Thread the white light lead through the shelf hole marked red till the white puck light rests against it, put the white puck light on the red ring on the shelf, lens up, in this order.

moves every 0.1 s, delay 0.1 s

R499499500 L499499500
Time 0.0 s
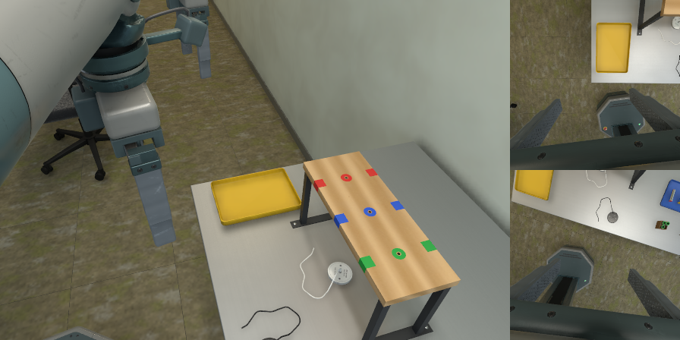C542 R464587333500600500542500409128e448534250 L463599457500600500542500409128e380547473

R500502501500502500500
R503507504500505500486
R508516509500510499500
R514526515500516499485
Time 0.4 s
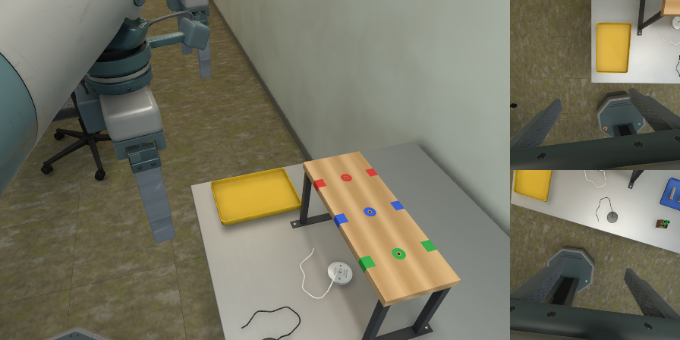C542 R465588334500600500539500408114e449534251 L463599457500600500542500409128e380547473

R520536521501522499500e513504520
R525545526501527499486e515504525
R528549529501530498500
R529551529501532498485
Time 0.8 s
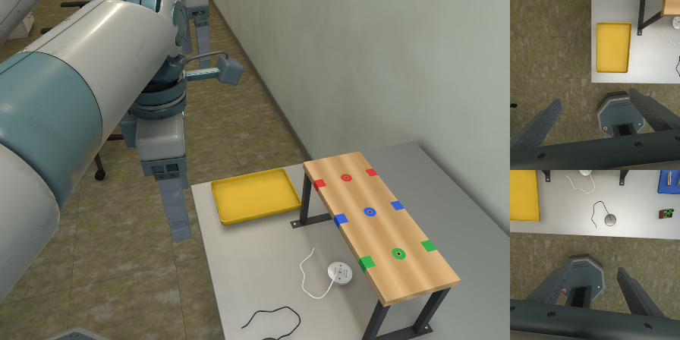C542 R473601341501600500513500401085e452535257 L463599457500600500542500409128e380547473

R529551530502532498500e519509534
R529552529502532498494e519510536
R529552529502532498500e521515537 L498499499
R529552530502532498494e526526536
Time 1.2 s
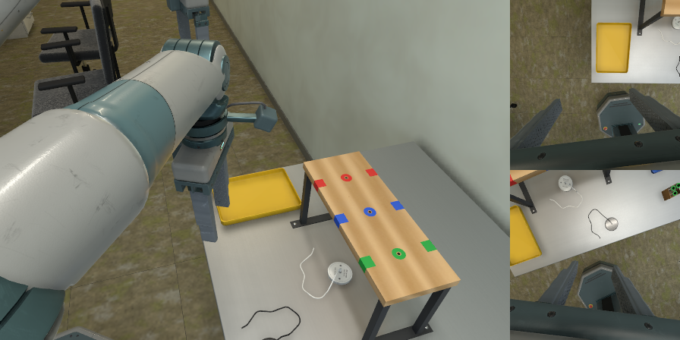C542 R483620351502600500474501403064e458538268 L463599457500600500542500409128e380547473

R529552530502532498500e526530536
R529552530503532498494e524531537
R529551530503532498500e522531537
R529551530503532498494e523539536
